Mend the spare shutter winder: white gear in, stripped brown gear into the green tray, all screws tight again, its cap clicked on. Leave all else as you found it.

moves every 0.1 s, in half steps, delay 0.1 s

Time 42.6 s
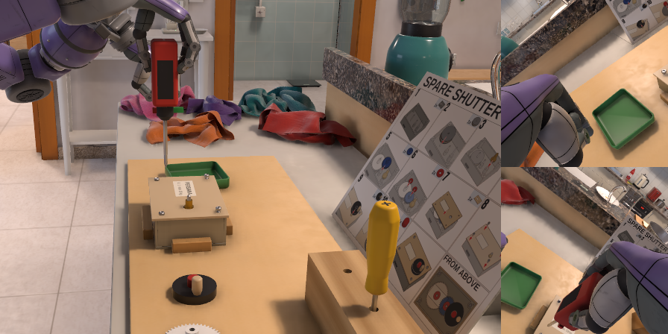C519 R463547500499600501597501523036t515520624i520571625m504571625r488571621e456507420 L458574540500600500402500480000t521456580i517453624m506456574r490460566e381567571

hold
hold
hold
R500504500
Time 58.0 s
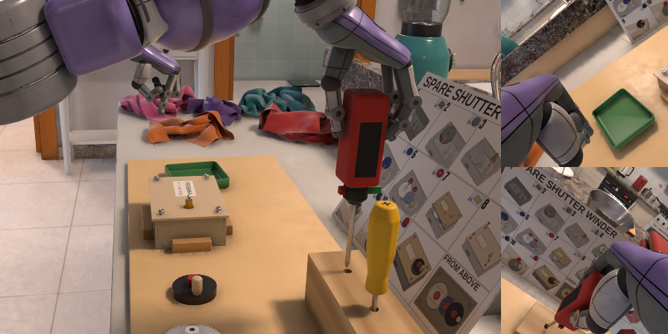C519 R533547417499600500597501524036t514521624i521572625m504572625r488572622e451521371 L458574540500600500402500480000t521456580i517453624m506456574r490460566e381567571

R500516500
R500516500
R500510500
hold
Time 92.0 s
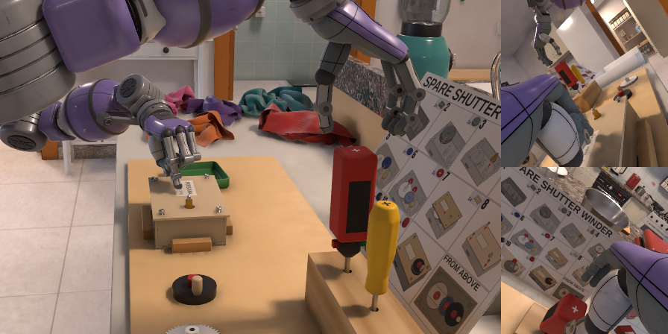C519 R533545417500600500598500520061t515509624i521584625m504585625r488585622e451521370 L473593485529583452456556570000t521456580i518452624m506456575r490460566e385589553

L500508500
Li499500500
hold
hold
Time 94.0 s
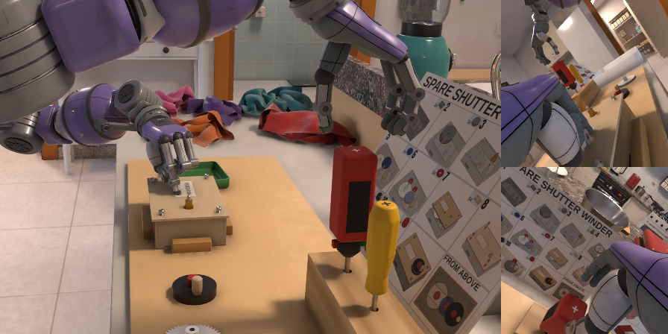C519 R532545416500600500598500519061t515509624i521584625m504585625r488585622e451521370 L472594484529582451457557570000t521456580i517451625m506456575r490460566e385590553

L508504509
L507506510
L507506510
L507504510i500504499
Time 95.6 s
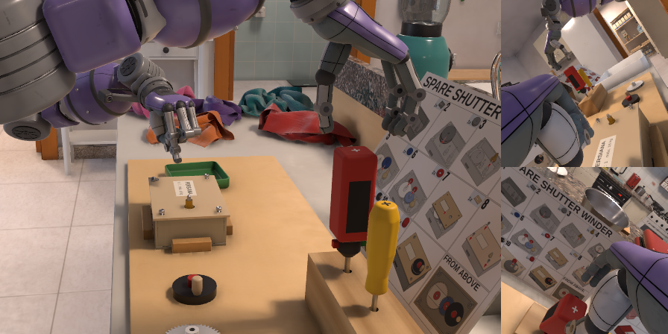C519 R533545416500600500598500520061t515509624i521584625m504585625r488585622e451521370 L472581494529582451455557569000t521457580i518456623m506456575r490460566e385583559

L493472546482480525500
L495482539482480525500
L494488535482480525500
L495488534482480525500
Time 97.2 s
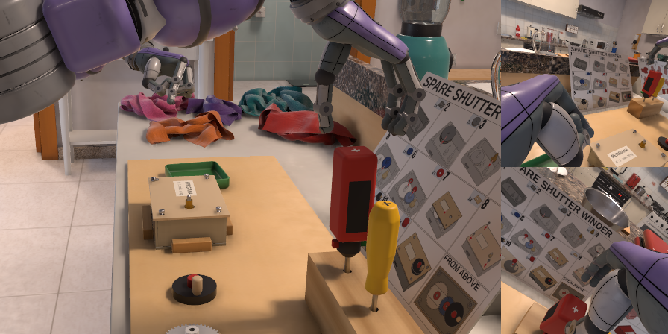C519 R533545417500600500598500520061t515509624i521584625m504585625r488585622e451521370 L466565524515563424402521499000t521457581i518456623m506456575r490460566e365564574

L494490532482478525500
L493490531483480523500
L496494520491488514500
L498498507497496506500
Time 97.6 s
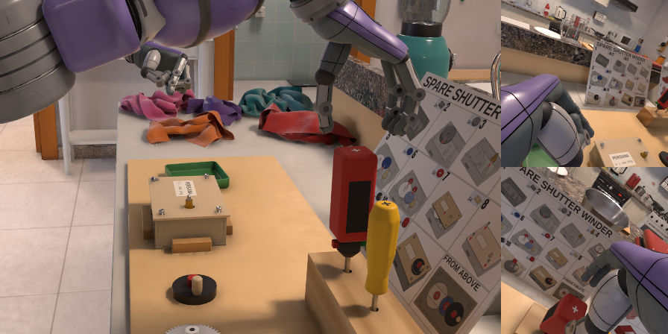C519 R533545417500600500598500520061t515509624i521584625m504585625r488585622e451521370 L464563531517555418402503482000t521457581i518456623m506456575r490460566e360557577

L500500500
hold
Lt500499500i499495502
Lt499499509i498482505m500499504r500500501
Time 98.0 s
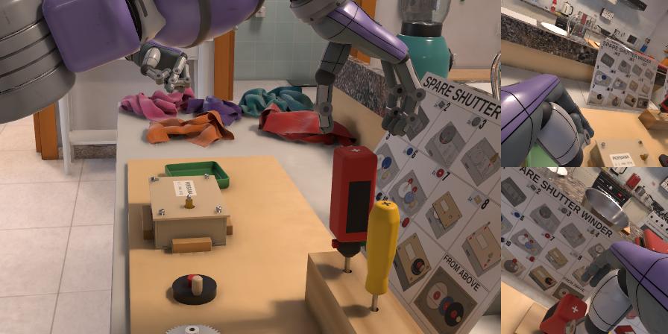C519 R533545416500600500598500519061t515509624i521584625m504585625r488585622e451521370 L464562532517554418402500480000t521457581i518456623m506456575r490460566e360556577

Lt496512531i496454504m499488523r500500513
Lt496540541i501433492m498454539r498475542
Lt496569524i504438483m498423530r497438547
Lt495567500i506456479m499425510r496411523
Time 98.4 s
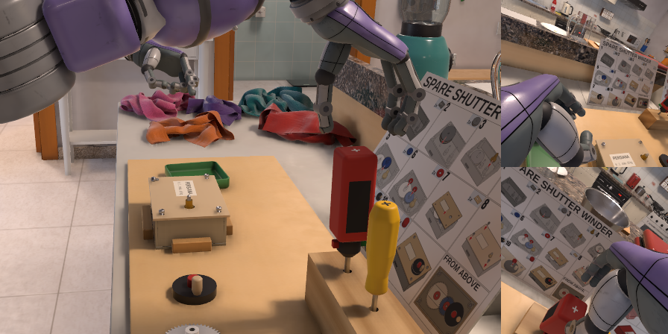C519 R533545416500600500598500520061t515509624i521584625m504585625r488585622e451521370 L464562532517554418402500480045t517477617i516402625m504432608r489453595e360556577

Lt498544487i504479487r500430498
Lt499519487i502492493
Lt501508493r501490494
Lt501503496m500499499
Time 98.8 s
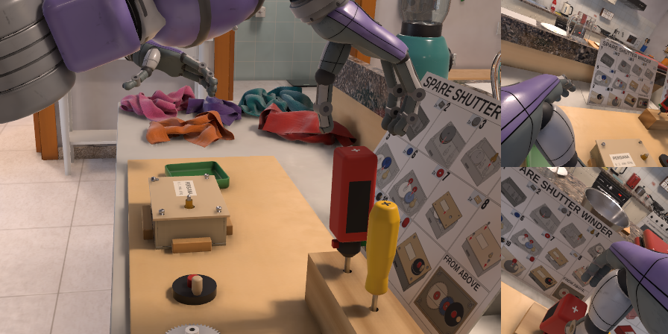C519 R533545417500600500598500520061t515509624i521584625m504585625r488585622e451521370 L464562532517554418402500480096t514535608i521371608m504370609r488371605e360556577

hold
Lt517489507i501497499m500498500
Lt548460510i503493496m500496501r499497499
Lt565426497i504492495m501485498r498493498
Lt550401474i504491493m501481494r496488495
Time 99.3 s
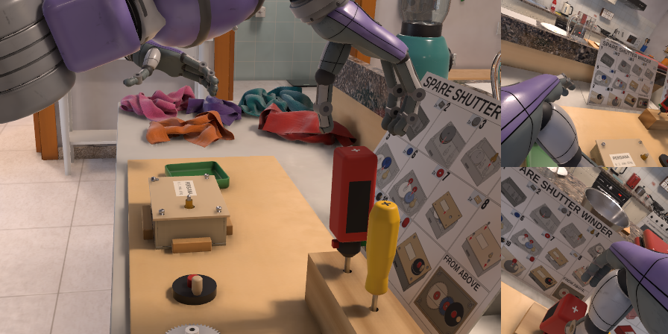C519 R533545417500600500598500520061t515509624i521584625m504585625r488585622e451521370 L464562532517554418402500480096t533525614i522368606m504368609r487369604e360556577

Lt504399460i503494495m501484493r496490494
Lt478427466m500492496r497494496
Lt480465482i501498499m500500501r499499499
Lt487492499i497506506m500510509r500502502
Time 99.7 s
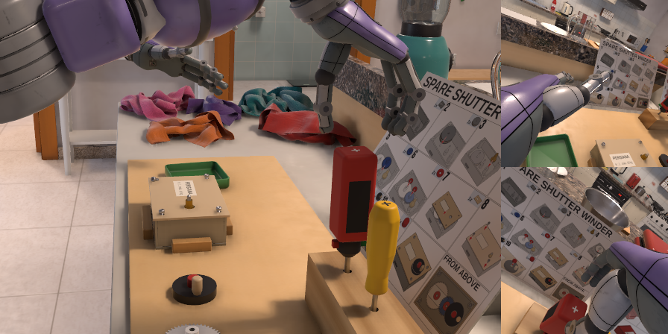C519 R533545417500600500598500520061t515509624i521584625m504585625r488585622e451521370 L464562532517554418402500480042t574410579i526359599m505347602r483356598e360556577

Lt492512512i491535525m499549523r501521515
Lt484527515i490568530m500592504r504573517
Lt474539509i495583518m501592470r507598483
Lt466542496i499558505m502560453r506578456
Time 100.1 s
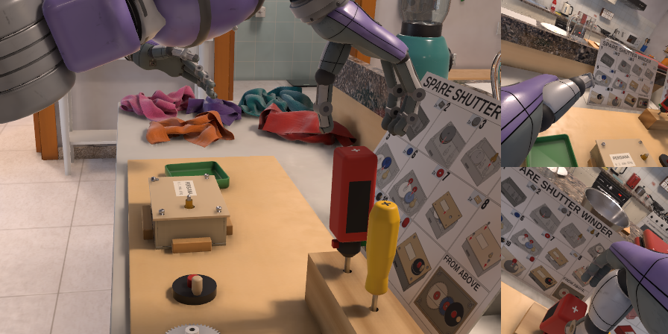C519 R533545416500600500598500520061t515509624i521584625m504585625r488585622e451521370 L464562532517554418402500480003t556411586i518389622m504397624r484382615e360556577

Lt475530492r504534452
Lt485518494m501504488
Lt494506496i500504499m501501494r500500491
L501502499501502499500t498502498
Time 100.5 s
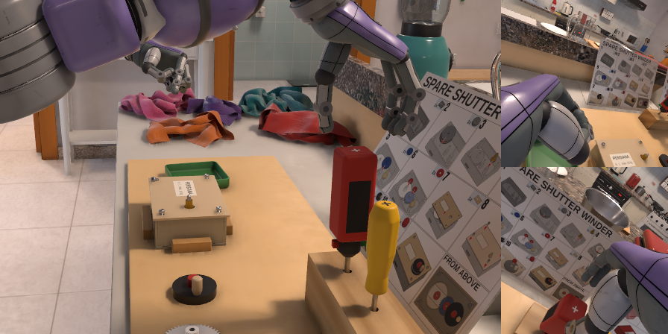C519 R533545417500600500598500520061t515509624i521584625m504585625r488585622e451521370 L464562532517554418402500480000t525453583i517447626m506456578r490460569e360556577

L504506486508508490500t498502499i500504499
L506510471512516481500t499501499
L506510462518520475500t498501499
L506512462518520475500
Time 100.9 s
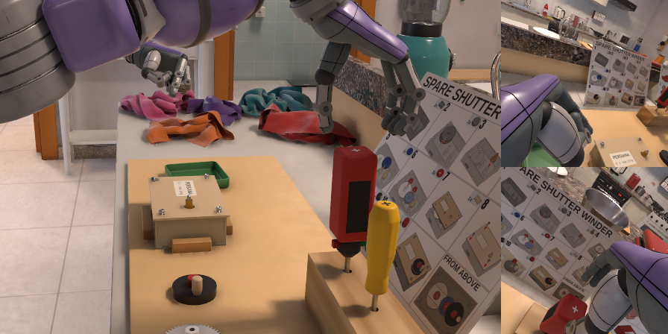C519 R533545417500600500598500520061t515509624i521584625m504585625r488585622e451521370 L465564529516557419401508486000t522456581i517451625m506456575r490459566e362559576

L506512462518522475500
L507512464518522475500
L507512464517520477500
L505512463517520477500
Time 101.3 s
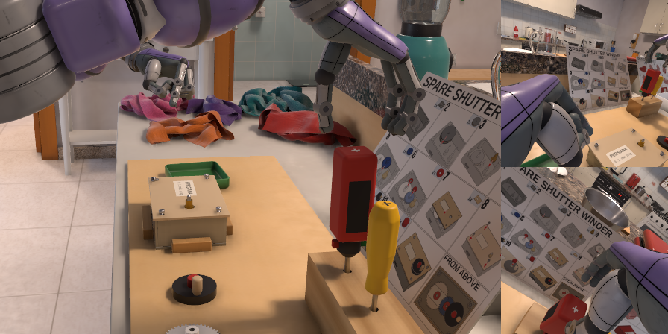C519 R533545417500600500598500519061t515509624i521584625m504585625r488585622e451521370 L466567521515565426404526504000t521456580i517452625m506457574r490459566e367566573

L506512462518522475500
L506512462518520475500
L506512462518520475500
L505512463517520477500
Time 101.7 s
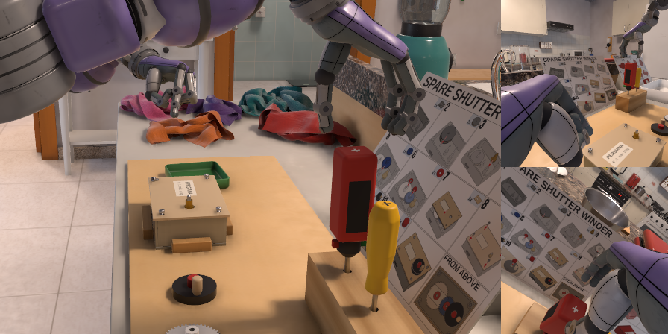C519 R533545417500600500598500519061t515509624i521584625m504585625r488585622e451521370 L468569513516572432412541523000t521456580i517452625m506457574r490459566e372572570

L505512463517522477500
L505512463517522477500
L506514462518520475500
L506514462518520475500
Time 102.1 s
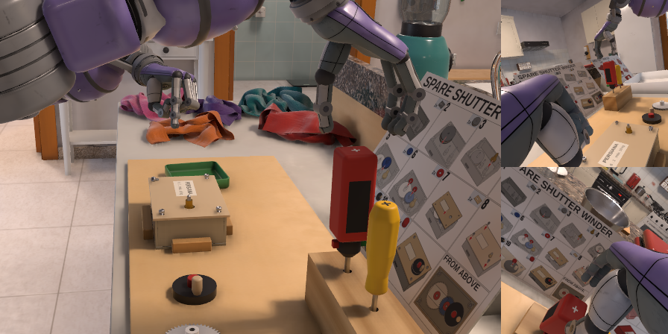C519 R533545417500600500598500519061t515509624i521584625m504585625r488585622e451521370 L469572506519577439425551542000t521456580i517452625m506457574r490459566e378576566

L505514461518520475500
L505514461517520477500
L505520458517522477500
L506530456517520477500
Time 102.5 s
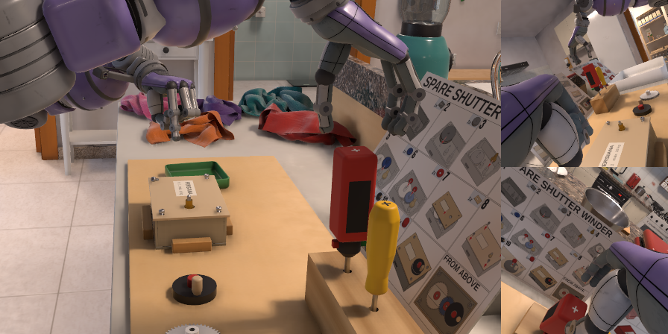C519 R533545417500600500598500519061t515509624i521584625m504585625r488585622e451521370 L470575498525581447442556559000t521456580i517452625m506457574r490459566e383580562

L508538458514514482500
L506544462508508490500
L506546468503504494500
L504546472
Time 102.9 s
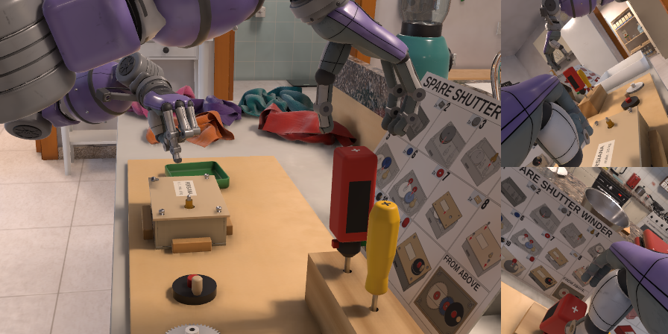C519 R533545416500600500598500519061t515509624i521584625m504585625r488585622e451521370 L472584488529583452457556570000t521456580i517452625m506457574r490459566e387585556

L502538482500500500500
L500530492
L501526499
L500522500
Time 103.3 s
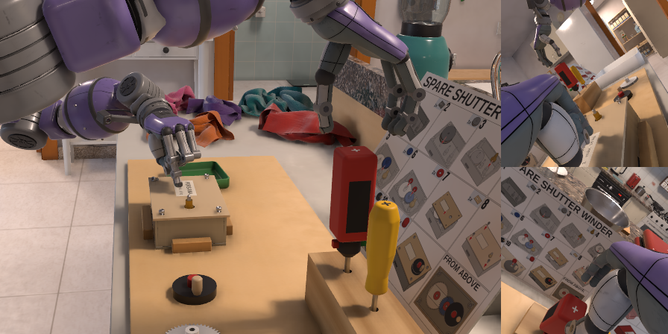C519 R533545416500600500598500520061t515509624i521584625m504585625r488585622e451521370 L473592485529583452457556570000t521456580i517452625m506457574r490459566e386588554

L500514500
hold
hold
Li500502499
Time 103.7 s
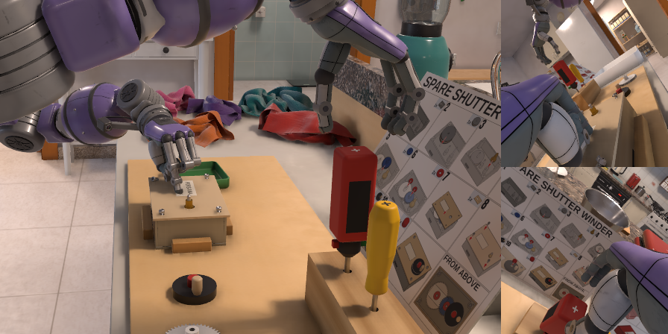C519 R532545417500600500598500520061t515509624i521584625m504585625r488585622e451521370 L473594485530582452457557570000t521456580i517451625m506457574r490459566e385589553

hold
L497506497
L497506494
L496506493i501504499
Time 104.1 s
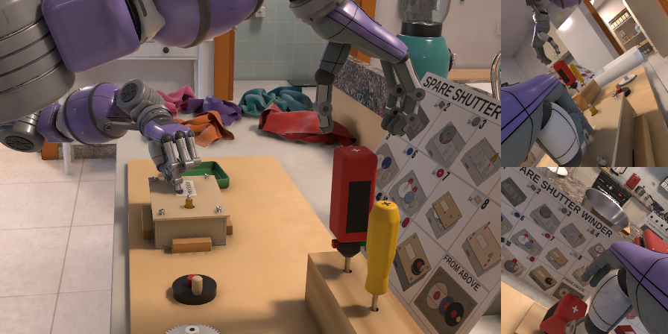C519 R533545416500600500598500520061t515509624i521584625m504585625r488585622e451521370 L473594485530582452457557570000t521456580i517451625m506457574r490459566e385589553

L495504491
L495506491i501505498
L495506491i500503499
hold
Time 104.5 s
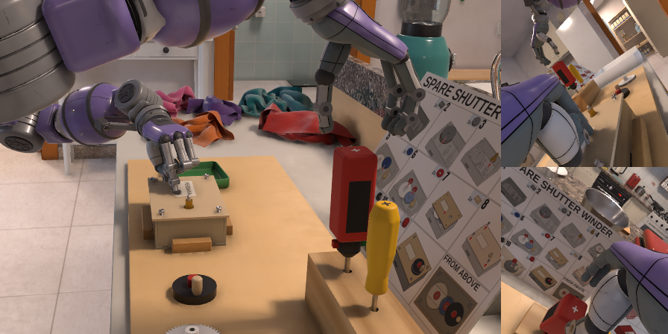C519 R533545416500600500598500519061t515509624i521584625m504585625r488585622e451521370 L472594484530582452457557570000t521456580i517452625m506457574r490459566e385589553

hold
hold
L501506501
L503506506
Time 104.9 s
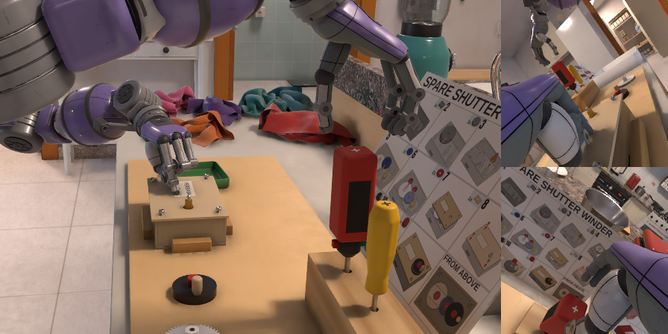C519 R533545417500600500598500520061t515509624i521584625m504585625r488585622e451521370 L472594483530582452457557570000t521456580i517452625m506457574r490459566e385589553

L504506507
L505506509
L507506507
L508506509
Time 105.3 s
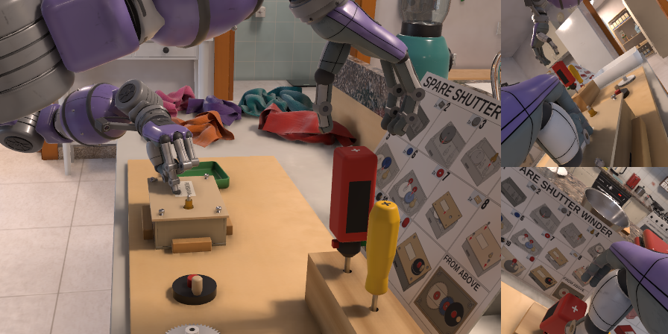C519 R532545416500600500598500519061t515509624i521584625m504585625r488585622e451521370 L472594484530582451457557570000t521456580i517452625m506457574r490459566e385589553

L507506510
L507506510
L507506510
L507506510i501504499
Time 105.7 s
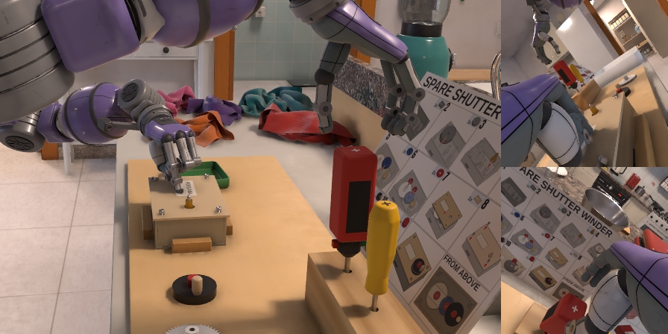C519 R532545416500600500598500520061t515509624i521584625m504585625r488585622e451521370 L473594486530582451457557570000t521456580i517451625m506457574r490459566e385589553

hold
L504506504
Li500505498
hold
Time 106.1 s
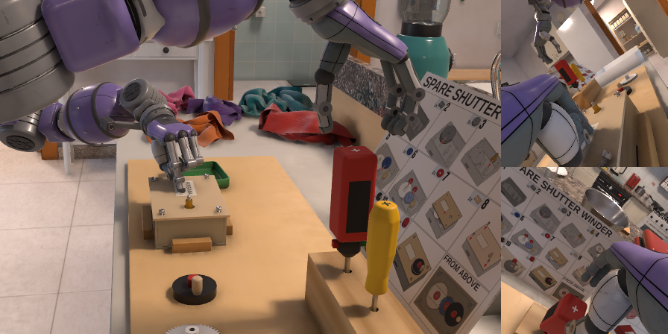C519 R532545416500600500598500520061t515509624i521584625m504585625r488585622e451521370 L474594487530582451457557570000t521456580i517451625m506457574r490459566e386589553

L503504503
L503494503i501506498
L501482504
L498470507i501505498
L495458513i500498501
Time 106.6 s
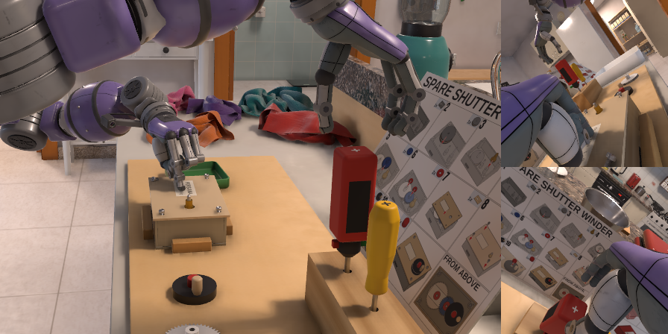C519 R533545417500600500598500520061t515509624i521584625m504585625r488585622e451521370 L474591487529583452457556570000t521456580i518456623m506457574r490459566e387587554

L488444535499498501500
L483432556497496506500i499496502
L483440561491490514500
L486456553485484519500
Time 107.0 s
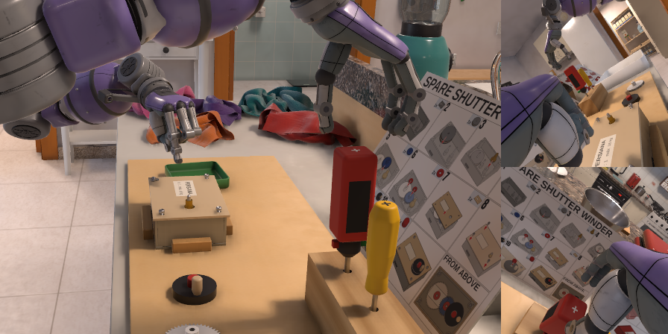C519 R533545416500600500598500520061t515509624i521584625m504585625r488585622e451521370 L472581494529583452455556569000t521456580i518453624m506457574r490459566e385582559

L491472546482480525500e472474528
L495482539482480525500
L497488535482480525500
L497488535482478525500
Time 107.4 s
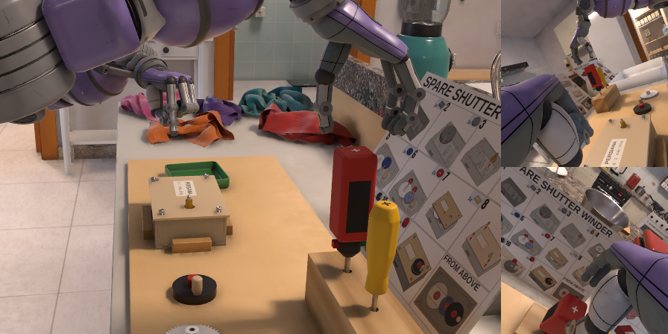C519 R533545416500600500598500520061t515509624i521584625m504585625r488585622e451521370 L469573505522580444435555553000t521456580i517454624m506457574r490459566e379576566

L495488534482478525500
L495488534482478525500
L494490532482480525500
L495490534482480525500
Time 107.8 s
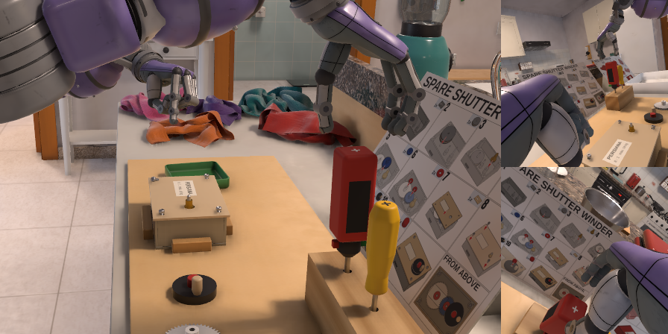C519 R533545417500600500598500520061t515509624i521584625m504585625r488585622e451521370 L468571511518576438421549536000t521456580i517454624m506457574r490459566e375573569

L495488534482480525500
L495488534483480523500
L495490534482478525500
L494490532482478525500
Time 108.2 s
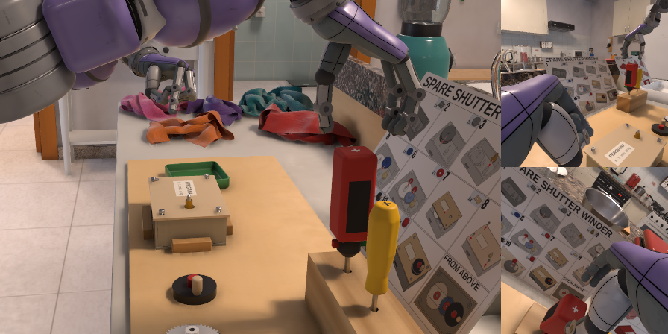C519 R533545416500600500598500520061t515509624i521584625m504585625r488585622e451521370 L467568518515570430409537518000t521456580i517454624m506457574r490459566e370569572

L494488532482478525500
L494488532483480523500
L494490532483480523500
L495490534482480525500
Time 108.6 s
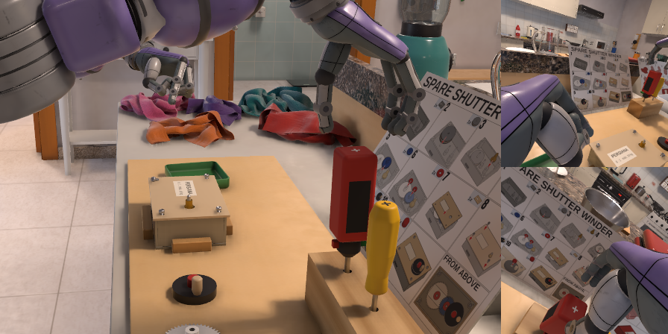C519 R533545417500600500598500520061t515509624i521584625m504585625r488585622e451521370 L466565525515563423402521499000t521456580i517454624m506457574r490459566e365563575

L495490534482480525500
L496490531483480523500
L496494520489486515500
L498498507497496506500
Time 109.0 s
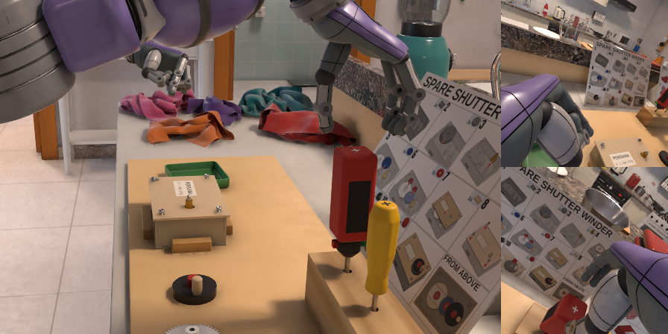C519 R533545417500600500598500520061t515509624i521584625m504585625r488585622e451521370 L465563531516555418402503482000t521456580i517454624m506457574r490459566e361556577

L500500500
hold
Li500498501
Lt499500509i498485503m499499504r500500501
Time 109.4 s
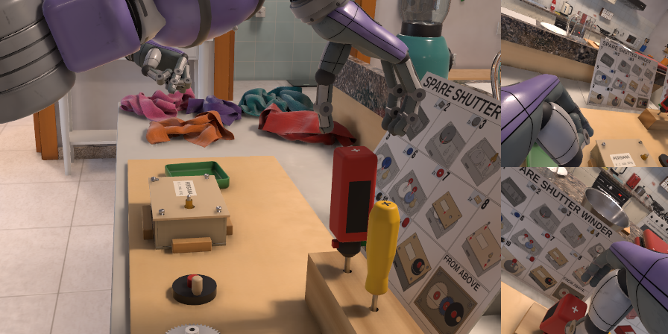C519 R533545416500600500598500519061t515509624i521584625m504585625r488585622e451521370 L465563532517554417402500480000t521456580i517454624m506457574r490459566e360555577

Lt497512531i496458503m498490521r500501513
Lt496540541i501433492m497455540r498477541
Lt496570524i504432480m498423531r496438547
Lt496568500i507456480m497424511r496411523
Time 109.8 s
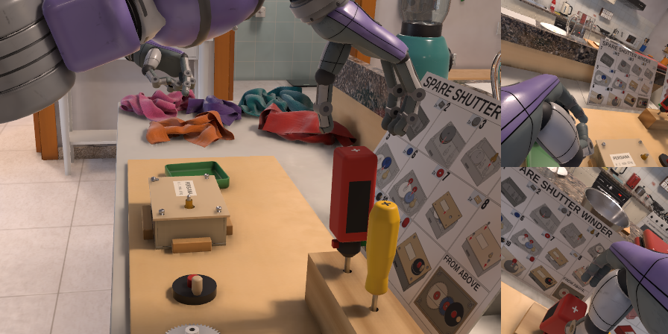C519 R533545416500600500598500520061t515509624i521584625m504585625r488585622e451521370 L464563532517554417402500480021t518466609i514415627m505446597r490459582e360555577

Lt498545486i504480487m502452494r500430499
Li502494495m501482493
Lt501507494r501490494
Lt501502497
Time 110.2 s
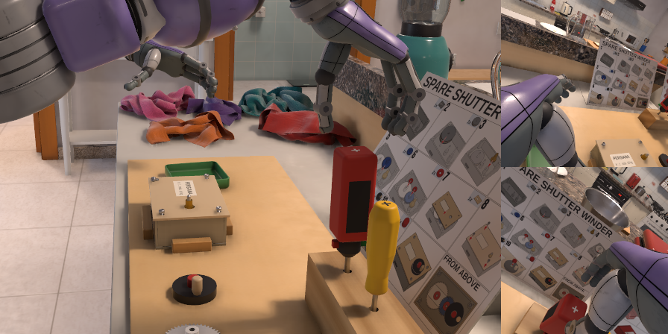C519 R533545417500600500598500520061t515509624i521584625m504585625r488585622e451521370 L464563532517554417402500480096t514534610i521371608m504371609r487373607e360555577

Lt500499500i499503503m500507503r500500499
Lt501492507i497510510m500534507r500523509
Lt500484512i495518514m501571492r500566502
Lt499480513i495518512m502575467r502581477
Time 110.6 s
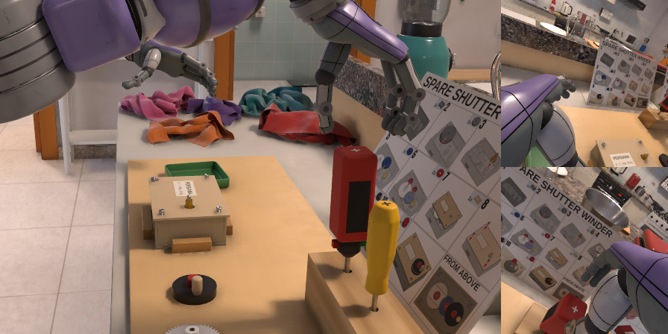C519 R533545417500600500598500520061t515509624i521584625m504585625r488585622e451521370 L464563532517554417402500480096t515534609i520373610m504380612r487375607e360555577

Lt502484509i497516508m502551460r503564453
Lr503528459
Lt502496502
Lt498499501r500501494
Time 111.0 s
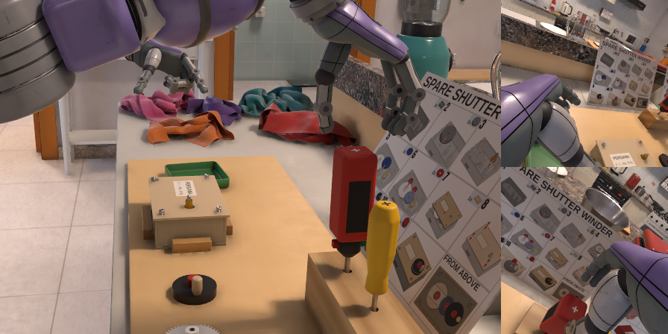C519 R533545417500600500598500520061t515509624i521584625m504585625r488585622e451521370 L464563532517554417402500480074t517514622i515393623m506456577r490459572e360555577

hold
hold
hold
hold
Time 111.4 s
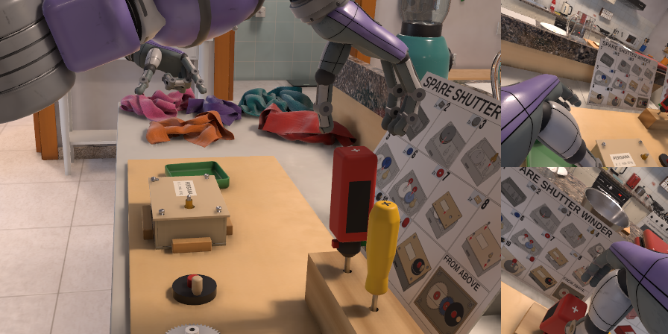C519 R533545417500600500598500520061t515509624i521584625m504585625r488585622e451521370 L464563532517554417402500480072t515512623i515394623m506457575r490460566e360555577

L499504487514506498500t500492502i500511502
L498510474527512494500t500486502i500517500
L497512467533514492500t500486501i500517496
L497512467531514493500t500490500i500513489
